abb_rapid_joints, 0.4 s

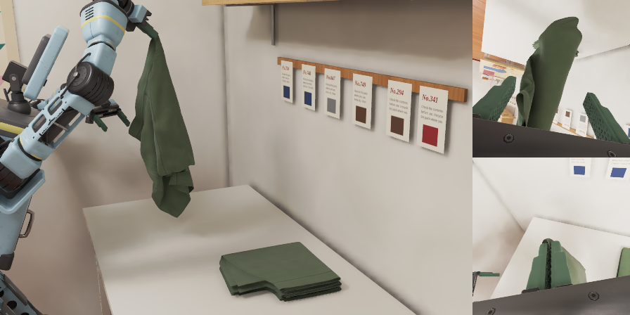R joints 154 16 -62 63 -93 93 26, 523 -63 1515, 70 39 -60, 49 -87 0, 3. L joints 110 80 -63 129 119 -53 -17, 418 210 1176, 37 -76 -54, 91 42 2, 89. Torso joints 439. Base. Camera 148 -1847 1589, 33 91 -26, 94 -35 -3
T_ROB_R: MoveAbsJ [154.1,15.9,-61.6,62.9,-92.9,93.3,26.3], vmax, fine, tool0;
T_ROB_R: g_MoveTo 3.3;
T_ROB_L: MoveAbsJ [109.6,80.0,-63.1,128.9,118.8,-52.8,-17.0], vmax, fine, tool0;
T_ROB_L: g_MoveTo 89.0;
Set_torso [439.1];
Set_base [0.0,0.0,0.0];

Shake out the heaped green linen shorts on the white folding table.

T_ROB_R: MoveAbsJ [155.6,14.2,-65.7,63.9,-98.2,93.7,35.7], vmax, fine, tool0;
T_ROB_R: g_MoveTo 2.1;
T_ROB_L: MoveAbsJ [108.0,80.4,-63.2,131.2,116.5,-44.6,-13.9], vmax, fine, tool0;
T_ROB_L: g_MoveTo 81.6;
